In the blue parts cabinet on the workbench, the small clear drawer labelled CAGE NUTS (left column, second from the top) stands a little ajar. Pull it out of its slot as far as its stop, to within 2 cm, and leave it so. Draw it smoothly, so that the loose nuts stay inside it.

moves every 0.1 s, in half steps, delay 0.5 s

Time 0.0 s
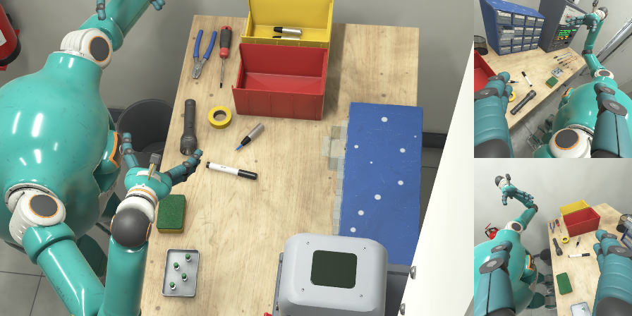C559 R433840460514536592594524476126t500425646i512574647m488574647e402884380 L409846562533538414418466454126t500575645i512426647m488426647e415891635

hold
R502500501
R512504504498502504500
R524512510497508510500e512498508
R541520517495512513500e519502512
R555530524493516519500e527496518
R568538531490520524500e533494524
R577546538486526527500e538490531
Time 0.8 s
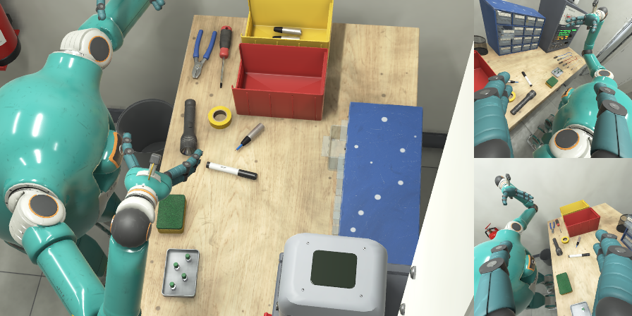C559 R433840460514536592594524476126t500425646i512574647m488574647e402884380 L409846562533538414418466454126t500575645i512426647m488426647e415891635

R584556546483530527500e543488538
R590564552481536528500e547484545
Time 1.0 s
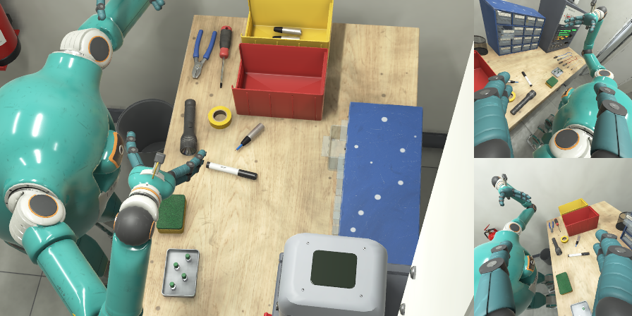C559 R435841461515538591592527473126t500425646i512574647m488574647e403883380 L409846562533538414418466454126t500575645i512426647m488426647e415891635

R592572552477540526500e546480546
R590576553475544523500e544476550
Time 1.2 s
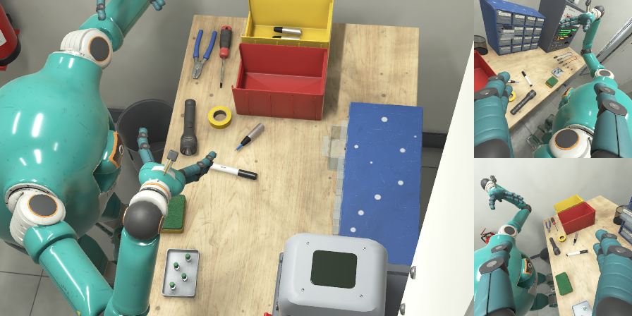C559 R441844464517542589589533467126t500425646i512574647m488574647e406883382 L409846562533538414418466454126t500575645i512426647m488426647e415891635

R586578551472546519500e545472557
R583574548471548512500
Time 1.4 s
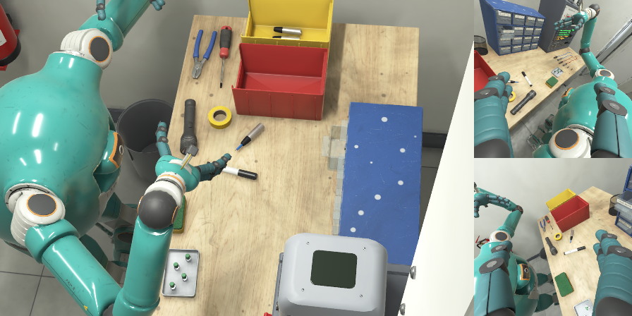C559 R452851469522550584579541455126t500425646i512574647m488574647e412881388 L409846562533538414418466454126t500575645i512426647m488426647e415890635

R578570541469550504500
R573562533471550496500e533466562
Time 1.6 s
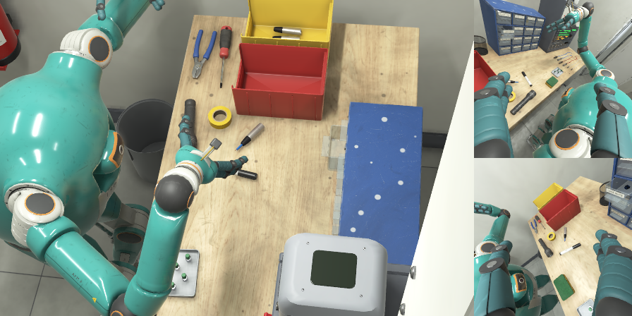C559 R460857473525557578571544445126t500425646i512574647m488574647e415880391 L409846562533538414418466454126t500575645i512426647m488426647e415891635

R566550525472548490500e527464561
R560538520473546483500e521464558
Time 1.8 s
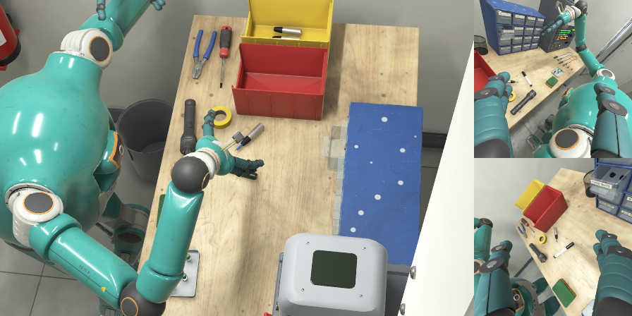C559 R469865479531567568557544430126t500425646i512574647m488574647e420878396 L410846562533538414418466454126t500575645i512426647m488426647e415891635

R553526514475540478500e517468554
R547516509479534476500e514474550
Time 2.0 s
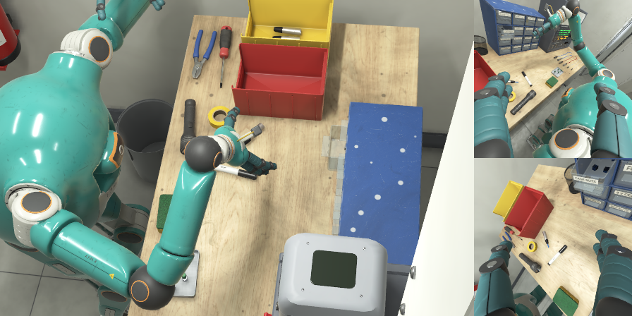C559 R479874484538576554541538417126t500425646i512574647m488574647e425875403 L409846562533538414418466454126t500575645i512426647m488426647e415891635

R537504506483528476500e509474543
R529498504485522477500e507480538
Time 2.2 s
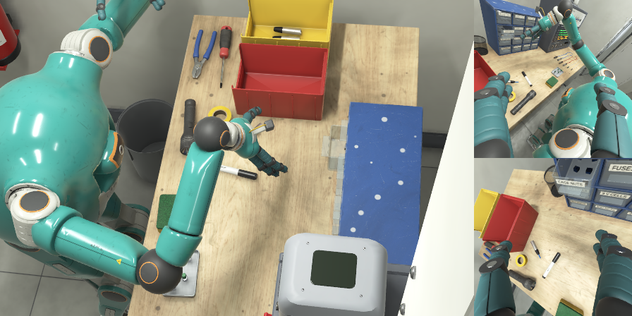C559 R487881488547581536525528407126t500425646i512574647m488574647e429871410 L410846562533538414418466454126t500575645i512426647m488426647e415891635

R522496505489516478500e505482530
R516496504492512485500e501488519
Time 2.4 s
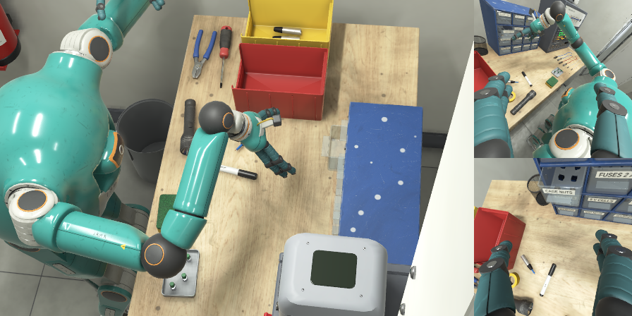C559 R494885490556581519510516402126t500425646i512574647m488574647e431867417 L409846562533538414418466454126t500575645i512426647m488426647e415890635

R511494501496506491500e501492512
hold
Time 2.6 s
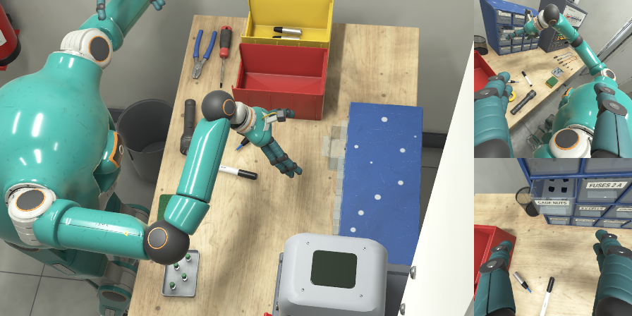C559 R499887490564576504498508400126t500425646i512574647m488574647e433864422 L410846562533538414418466454126t500575645i512426647m488426647e415891635

R500504500500500500500
hold
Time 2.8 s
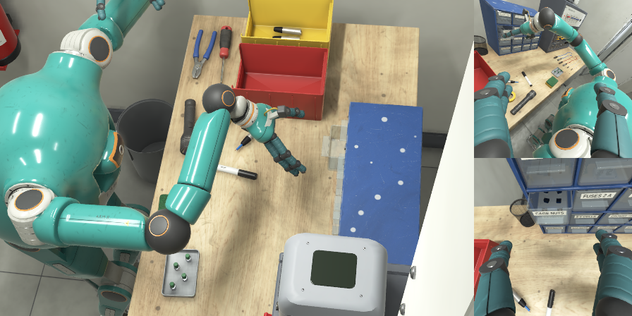C559 R503887491571570494489502401126t500425646i512574647m488574647e433862426 L409846562533538414418466454126t500575645i512426647m488426647e415891635

hold
R510506498t500503500i500497500m500497500
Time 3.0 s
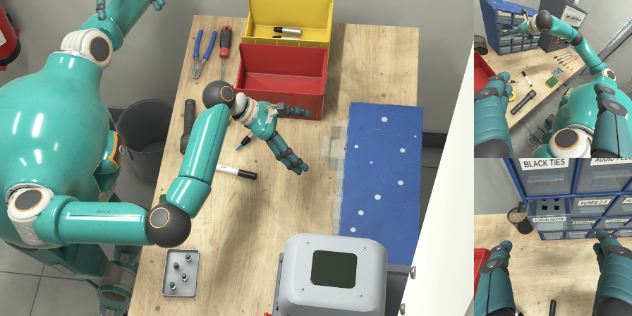C559 R505887491575566489485500401126t500425646i512574647m488574647e434860429 L409846562533538414418466454126t500575645i512426647m488426647e415891635

R524512497t500512500i500489500m500489500
R535518498i500488500m500488500
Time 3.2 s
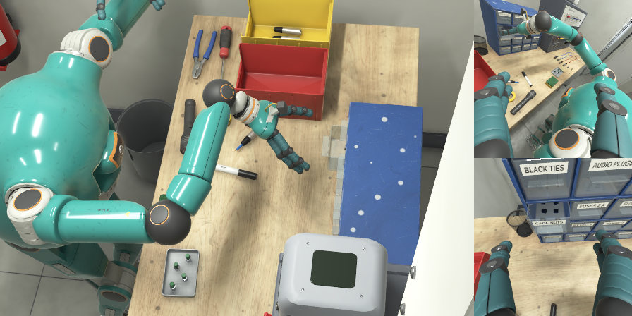C559 R506886491576564488484500401126t500425646i512574647m488574647e434860429 L409846562533538414418466454126t500575645i512426647m488426647e415891635

R540522496i500496500m500496500
R543522495t500501500i500499500m500499500
R540522496t500498500i500498500m500498500
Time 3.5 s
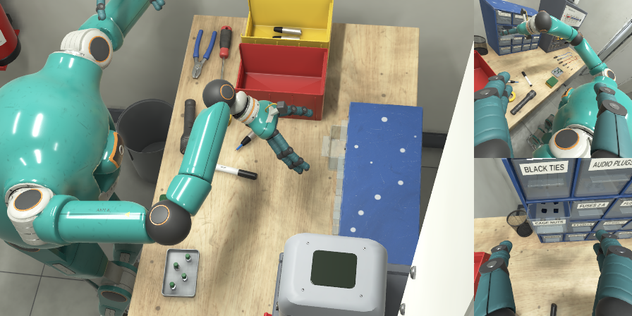C559 R506886491576564488484500401126t500425646i512574647m488574647e434860429 L409846562533538414418466454126t500575645i512426647m488426647e415891635

R534518495t500501500
R527514496t500504500i500496500m500496500
